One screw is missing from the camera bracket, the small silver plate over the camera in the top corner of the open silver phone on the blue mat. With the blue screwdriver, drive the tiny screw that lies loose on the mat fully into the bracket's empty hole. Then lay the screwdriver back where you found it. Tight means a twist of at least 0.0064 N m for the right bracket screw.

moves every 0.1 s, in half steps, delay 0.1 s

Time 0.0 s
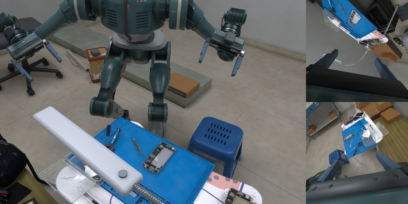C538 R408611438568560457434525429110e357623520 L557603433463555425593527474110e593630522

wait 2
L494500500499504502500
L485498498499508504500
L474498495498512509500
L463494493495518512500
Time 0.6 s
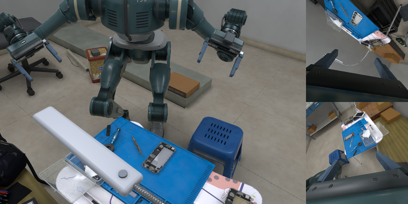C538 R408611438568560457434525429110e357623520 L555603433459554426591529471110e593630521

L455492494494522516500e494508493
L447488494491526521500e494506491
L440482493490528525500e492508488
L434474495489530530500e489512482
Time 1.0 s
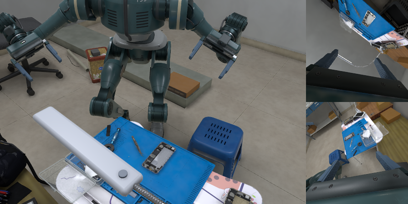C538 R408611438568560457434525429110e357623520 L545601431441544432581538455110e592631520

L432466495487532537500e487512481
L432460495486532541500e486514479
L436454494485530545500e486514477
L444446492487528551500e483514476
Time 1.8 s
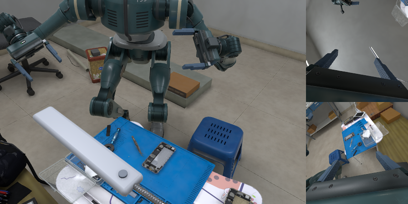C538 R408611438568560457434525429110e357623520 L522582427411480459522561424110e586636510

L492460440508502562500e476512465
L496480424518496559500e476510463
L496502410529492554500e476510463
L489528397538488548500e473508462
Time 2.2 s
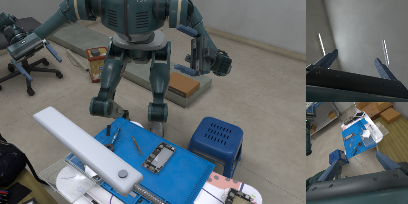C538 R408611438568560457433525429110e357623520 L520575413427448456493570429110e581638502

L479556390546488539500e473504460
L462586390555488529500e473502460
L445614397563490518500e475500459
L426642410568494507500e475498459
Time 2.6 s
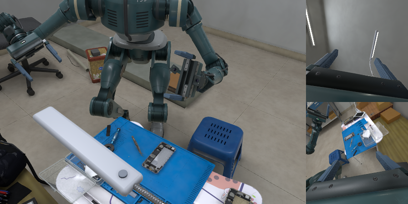C538 R408611438568560457433525429110e357623520 L514589390445451432477587456110e575639493

L408662429571500495500
L392672453573508487500e465494456
L372666479576514482500e455492448
L355648508577524477500e446490440
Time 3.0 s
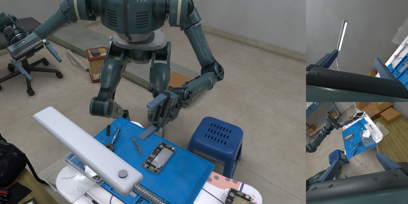C538 R408611438568560457433525429110e357623520 L498618377445486418479598497110e569639484

L347628539572532474500e440486438
L355612568566538470500e438480440
L382592577557540464500e442474445
L432570562545534459500e452474453
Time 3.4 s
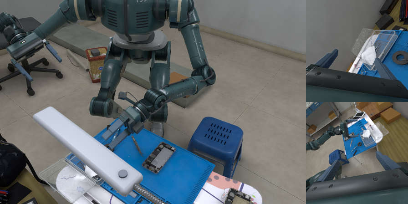C538 R408611438568560457434525429110e357623520 L464648386430541441506585552110e557636472

L489550528532522456500e463474462
L531532500522512457500e473476470
L551520488518508458500e479478475
L555514489518506460500e479480477
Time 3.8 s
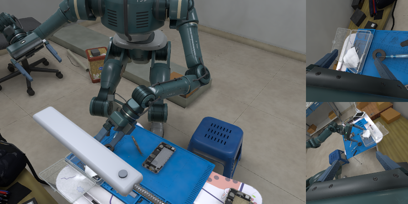C538 R408611438568560457434525429110e357623520 L463658391441571463538565565110e548631464

L553508496517506464500e480480479
L552504500518506466500e483480482
L549500505519506470500e483482484
L544496509518506474500e483482484
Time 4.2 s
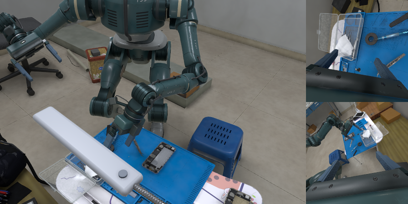C538 R408611438568560457434525429110e357623520 L474659390460588476555545570110e544627460

L540494510517506477500e488484487
L534492510515504479500e489484489
L528492511514504484500e489488490
L523490510511504487500e492490492
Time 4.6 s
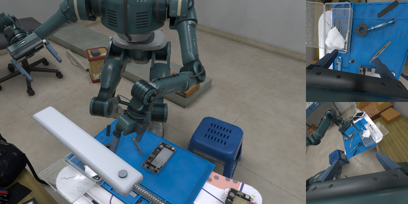C538 R408611438568560457434525429110e357623520 L481658392472595487563529572110e542624457

L521494509510504489500e494492493
L514494507508502492500e495492495
L510494506505502495500e495494497
hold
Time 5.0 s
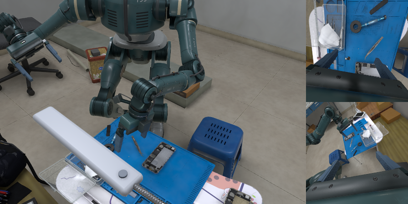C538 R408611438568560457434525429110e357623520 L485656394480598495567517573110e540622455

L502500501502500499500
hold
hold
hold
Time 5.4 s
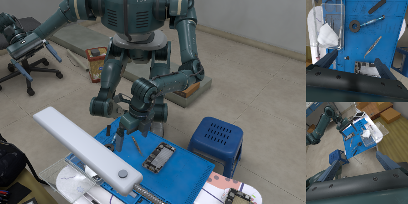C538 R408611438568560457434525429110e357623520 L486656395481598496567516573110e540622455

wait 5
L498506501502498501460
L496512501506496500460
L492520502513492501460
L488524503515488502460
L486528504518486504460
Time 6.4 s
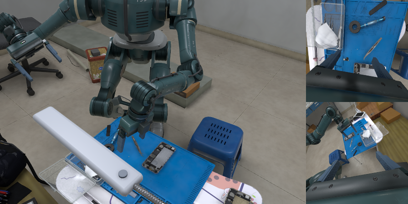C538 R408611438568560457434525429110e357623520 L485658395480598500565513575090e538621455

L486528502520488505460
L488528501519488503460
L488528501516488504460
L490530501511490503460
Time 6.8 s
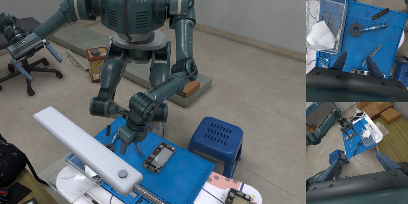C538 R408611438568560457434525429110e357623520 L482664395477597511557504582054e532620454

L496530501506494500460
L498524501502498499465
L500516500
hold
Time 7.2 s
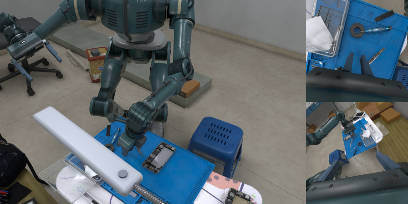C538 R408611438568560457434525429110e357623520 L481670396475596516553500585022e529619454

hold
hold
L500502500500500500514
hold
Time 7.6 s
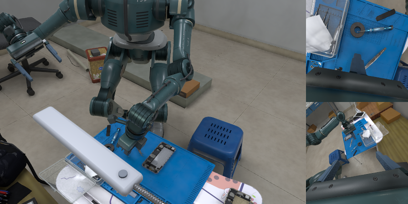C538 R408611438568560457434525429110e357623520 L481671396475596515553500585000e529620454

hold
hold
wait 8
L502504499
L504510499502500499500
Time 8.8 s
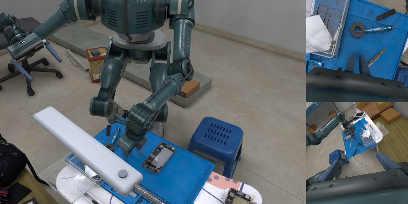C538 R408611438568560457434525429110e357623520 L481671396475596515553500585014e529620454

L504514499
L500510500
L500508500
L500508500
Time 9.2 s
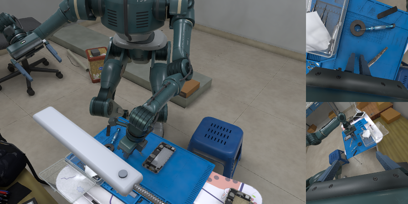C538 R408611438568560457434525429110e357623520 L481673395475596516553499585014e528619454

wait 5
L500502500
L500504500
hold
hold
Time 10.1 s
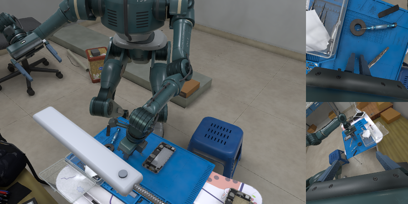C538 R408611438568560457434525429110e357623520 L481674395475596516553499585014e528620454

hold
hold
hold
L498500501
L496500501
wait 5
L500498500500500500492
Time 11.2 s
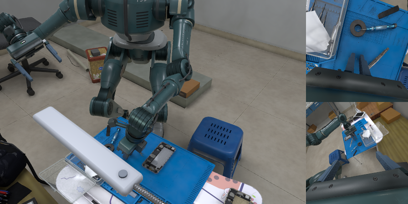C538 R408611438568560457434525429110e357623520 L481674396476596516553499585014e528620454

hold
L500500500
hold
hold
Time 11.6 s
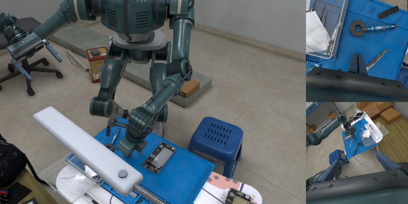C538 R408611438568560457434525429110e357623520 L481674396476596516553499585002e528620454

hold
hold
hold
hold
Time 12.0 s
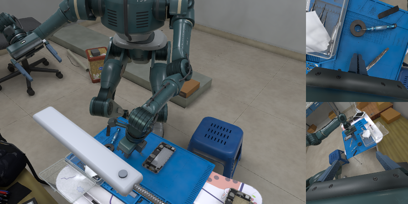C538 R408611438568560457434525429110e357623520 L481674396476596516553499585002e528620454

hold
L500498500
L500494500
L500488500
L500482500
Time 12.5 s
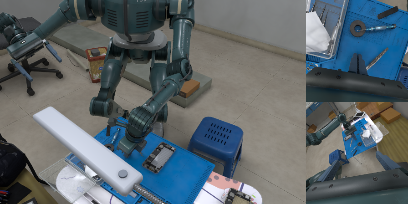C538 R408611438568560457434525429110e357623520 L481674396476596516553499585002e528620454

L500482500
L500486500
hold
hold
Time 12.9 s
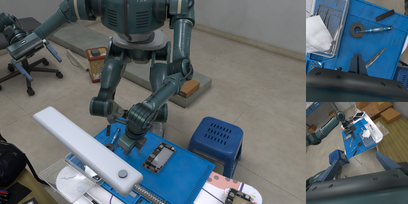C538 R408611438568560457434525429110e357623520 L481670396476596516553499585002e529619454

hold
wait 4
L512490492
L524478487
L531472483
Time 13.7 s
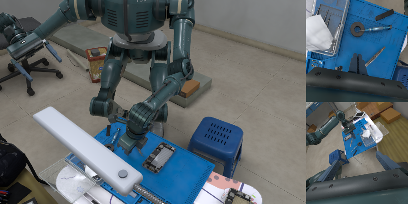C538 R408611438568560457434525429110e357623520 L482669395476596516553499585002e529619453

L527474484
L518484489
hold
hold
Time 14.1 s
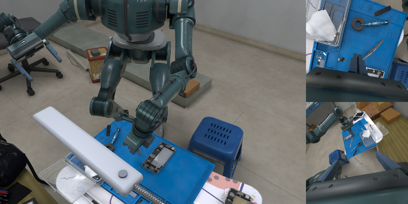C538 R408611438568560457434525429110e357623520 L487665392475596516553499585002e531616452

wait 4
L507502496
L516506491
L530510481
L535514478
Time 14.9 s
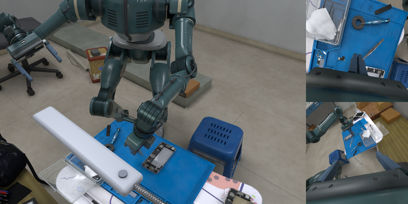C538 R408611438568560457434525429110e357623520 L488665391476596516553499585002e532615452

L532512481
L521508486
L511504493
hold
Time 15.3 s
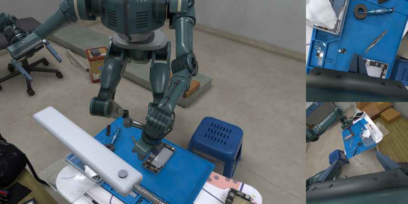C538 R408611438568560457434525429110e357623520 L495668388475596516553499585002e532612450

hold
L502500499
hold
hold
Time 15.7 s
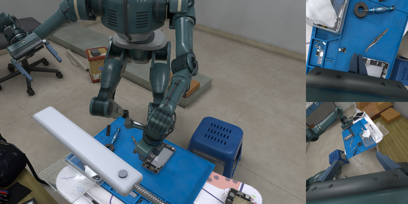C538 R408611438568560457434525429110e357623520 L495668387475596516553499585002e532612450

hold
L500502500
L500508500
L500514500
L500518500
L500516500498498501500
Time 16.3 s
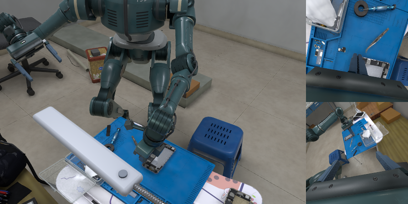C538 R408611438568560457434525429110e357623520 L495669387475596516553499585002e531612450

L502512499
hold
hold
hold
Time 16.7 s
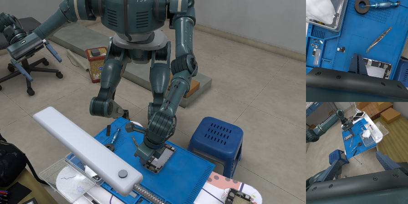C538 R408611438568560457434525429110e357623520 L495672387475596515552500585002e532613450

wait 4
L498502501
L496502501
hold
hold
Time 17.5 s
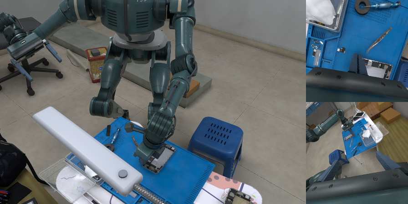C538 R408611438568560457434525429110e357623520 L495672387475596515552500585002e531613450

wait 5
L500502500
L500504500
hold
L500504500
hold
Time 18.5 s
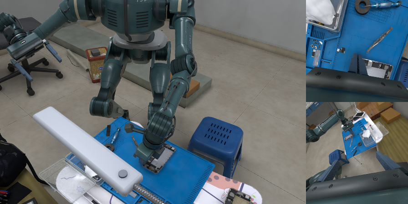C538 R408611438568560457434525429110e357623520 L495672387475596515552500585002e531613450

L500502500
hold
L500502500
hold
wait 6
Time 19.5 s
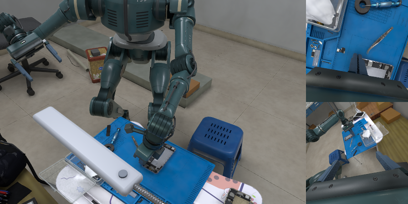C538 R408611438568560457434525429110e357623520 L495673387475596515552500585002e531613450

L500504500
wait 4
L500502500500500500506
hold
hold
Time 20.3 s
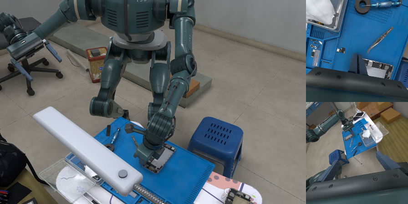C538 R408611438568560457434525429110e357623520 L495673387475596515552500585007e531613450

hold
L500500500
L500496500
L500488500
L500480500
L500478500
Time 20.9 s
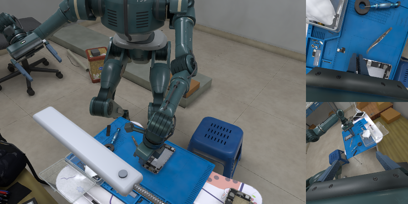C538 R408611438568560457434525429110e357623520 L495671387475596515552500585007e531613450

L500482500
L500490500
hold
hold
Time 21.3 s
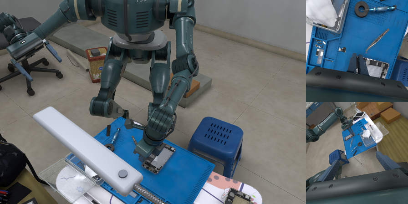C538 R408611438568560457434525429110e357623520 L495668387475596515552500585007e532613450

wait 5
L497496503495506497519
L492494508488510493500
L488490516481514491500
L484488519477518490500
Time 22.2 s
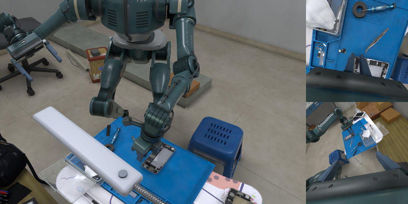C538 R408611438568560457434525429110e357623520 L494667388479597511556503583020e534615451

L482488519472522489500
L480488520470522487500
L480490520472522489500
L480490520472522489500
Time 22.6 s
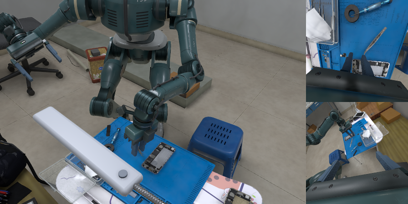C538 R408611438568560457434525429110e357623520 L490665392488599493569514571026e540622456

L480492520472522489500
L480490520472522487500
L480492518472522487500
L480494518470522489500
